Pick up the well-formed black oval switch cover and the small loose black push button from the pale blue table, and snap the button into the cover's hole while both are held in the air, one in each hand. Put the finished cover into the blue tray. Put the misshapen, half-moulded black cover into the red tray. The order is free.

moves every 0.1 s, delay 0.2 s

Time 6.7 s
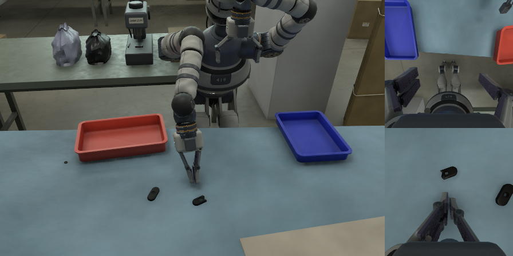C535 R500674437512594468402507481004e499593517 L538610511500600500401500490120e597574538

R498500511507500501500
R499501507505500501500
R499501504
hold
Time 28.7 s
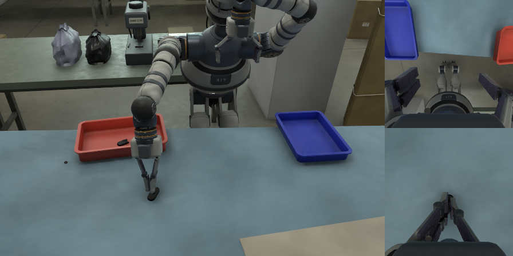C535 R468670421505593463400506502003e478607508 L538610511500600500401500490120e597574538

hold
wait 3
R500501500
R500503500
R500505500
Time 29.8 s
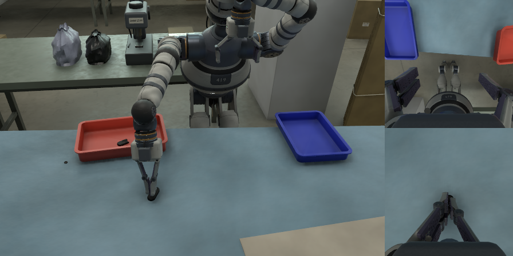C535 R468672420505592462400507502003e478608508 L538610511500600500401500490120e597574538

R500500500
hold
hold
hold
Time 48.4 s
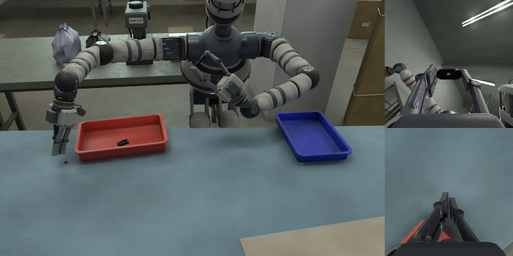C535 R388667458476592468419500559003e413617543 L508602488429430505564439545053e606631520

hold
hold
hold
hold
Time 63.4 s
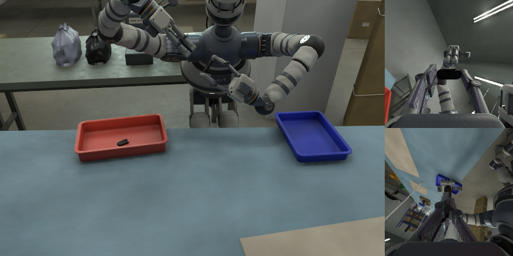C535 R496591490571571495471535589000e426592537 L515606489419441503553428545053e600598523

R494499501 L502501500501499499500e472483506
R487498501 L506503500502499496500e493489505
R473495502 L512507501503499492500e509488507
R461493503 L518511501503498487500
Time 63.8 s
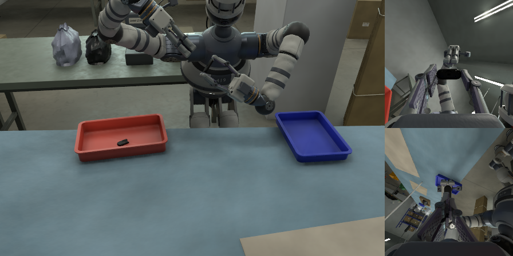C535 R495591490571571495471535589000e425592538 L516607489418442502552427545053e589590526

R450492504 L524515501504497483500
R445491504 L526516501505498481500
R445491504 L528516501505498481500
R447492504 L528516500505498480500
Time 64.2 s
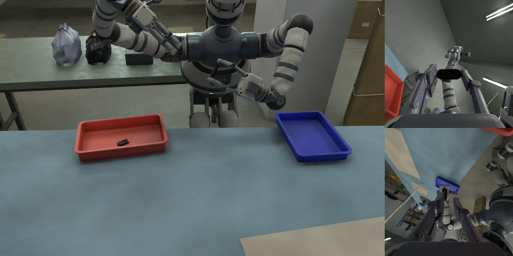C535 R476588491571570495471536589020e422594541 L525612489408461495534415541053e595582531

R457494503 L528517500505497480500
R471496502e503490505 L527517501505497480500
R484498501e503489507 L527517501505497480500
L528518501506498480500e478485513
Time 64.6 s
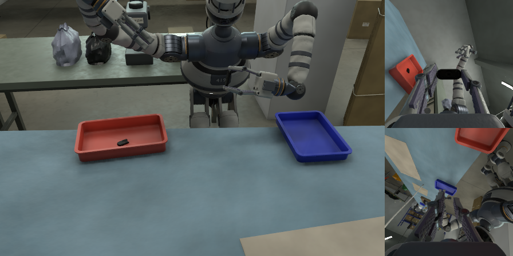C535 R459585492571570495471536589020e421592543 L536619489401487489508407536053e598574538

L528518500506498480500e444492505
L527517500506497480500e436499500
L526515501505497481500e451503500
L527516501505497481500e472503500
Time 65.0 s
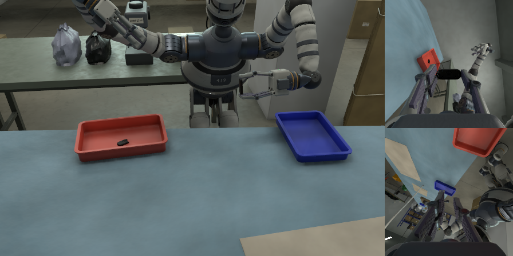C535 R457585492571571495471535589020e422590545 L548626490402515486481406527053e582570542

L528517501505498481500e482503500
L528518500505498480500e487502501
L528518501506497480500e489503501
L528518501506497480500
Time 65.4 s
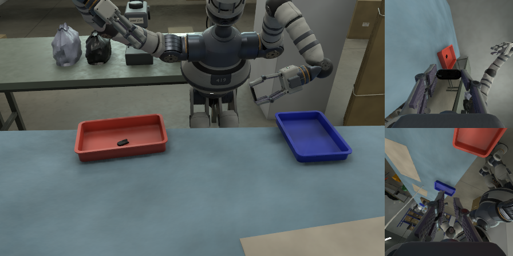C535 R457585492571571495471535589020e422590545 L559632490410540484457412520053e574571542

L529517501505497480500
L529517501505497480500e493501500
L529517501506497480500e493502500
L529517501506497480500
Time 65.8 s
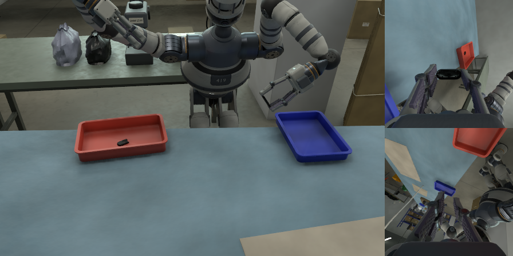C535 R457585493571571495471535589020e422590545 L569638491422561484437423513053e570572542

L529518501506497480500
L529517501505497480500
L530517501505497479500e492505498
L530516501506497479500e496501500
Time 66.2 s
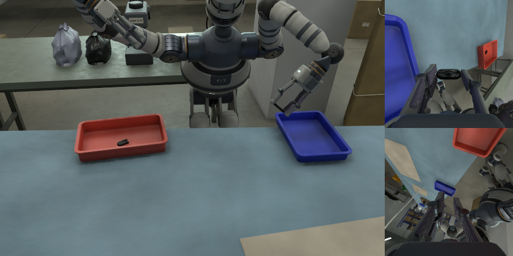C535 R457585492571571495471535589020e422590545 L580644491441580486419441504053e567574541

L530516501506497479500e498500501
L530517501506497479500e498501500
L529516501505498480500e497502499
L529515501505498480500e497503498
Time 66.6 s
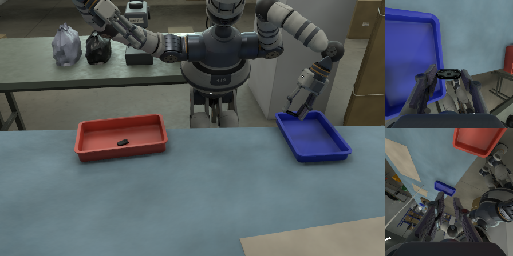C535 R457585492571571495471535589020e422590545 L592650492465593491406465496053e566574541

L527516501505498481500e497504497
L525517501504497483500e498505496
L518515500503498487500e498505496
L511513501502499492500e498505496
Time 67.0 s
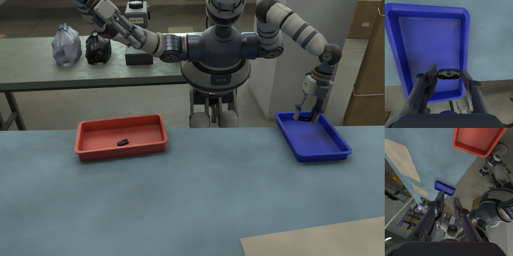C535 R457585492571571495471535589020e422590545 L604657493490599498401490492053e566575540

L504508500501500496500e498504497
L501503500e499501499
Le499500500
hold
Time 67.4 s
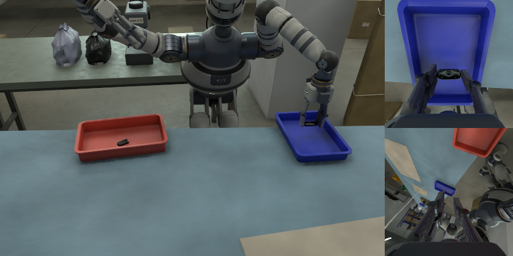C535 R457585492571571495471535589020e422590545 L608661493500600500401500490053e566577539

hold
L500506500
L500513500
L500522500
L500527500
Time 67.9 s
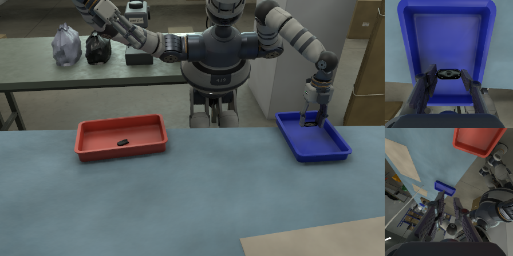C535 R457585493571571495471535589020e422590545 L608662493500600500401500490053e566577538

L500526500500500499500e504508492
L500520500e507503495
L500512500e508499498
L500506500500500500513e508497500
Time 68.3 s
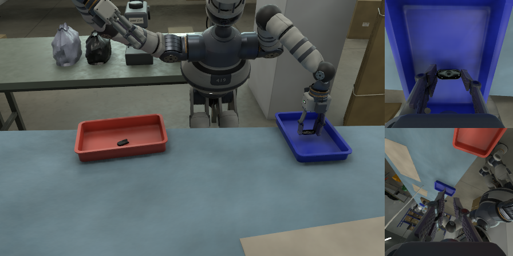C535 R457585492571571495471535589020e422590545 L608673493500600500401500490053e568580535

L500502500
hold
hold
hold
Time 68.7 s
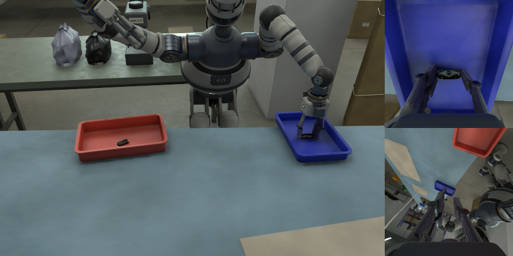C535 R457585492571571495471535589020e422590545 L608674493500600500401500490053e570580535

hold
hold
hold
L500495500
L500489500
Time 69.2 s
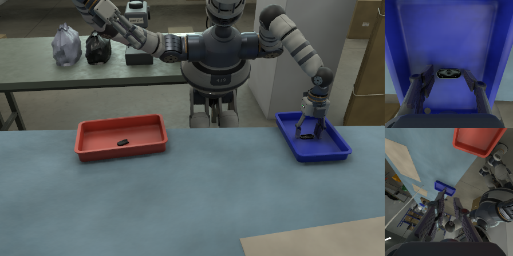C535 R457585492571571495471535589020e422590545 L608674493500600500401500490067e570580535

L500479500
L500471500
L500466500
L500467500
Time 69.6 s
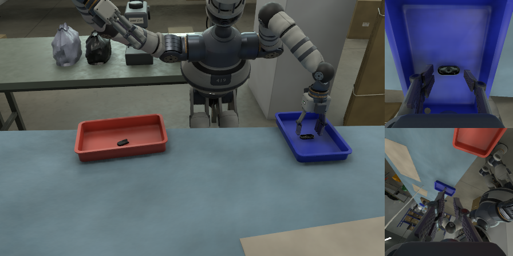C535 R457585492571571495471535589020e422590545 L608667493500600500401500490067e568577537

L500474500e500491509
L500483500
L500492499
hold
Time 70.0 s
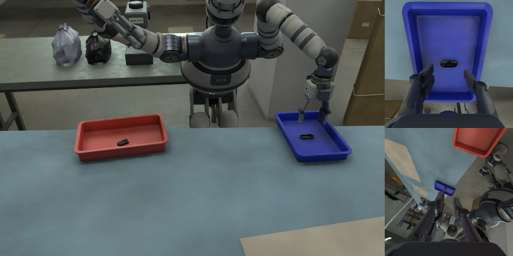C535 R457585493571571495471535589020e422590545 L608656493500600500401500490067e567574541

L500500500
hold
hold
hold
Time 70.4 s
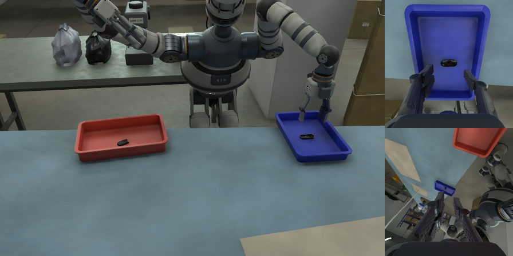C535 R457585492571571495471535589020e422590545 L608656493500600500401500490067e567574541

hold
hold
hold
hold
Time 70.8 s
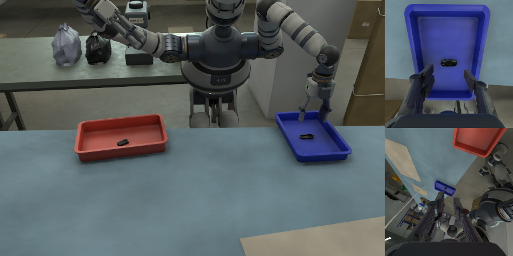C535 R457585493571571495471535589020e422590545 L608656493500600500401500490067e567574541

hold
hold
hold
hold
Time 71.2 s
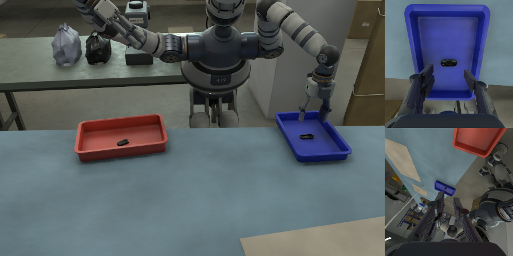C535 R457585493571571495471535589020e422590545 L608656493500600500401500490067e567574541

done
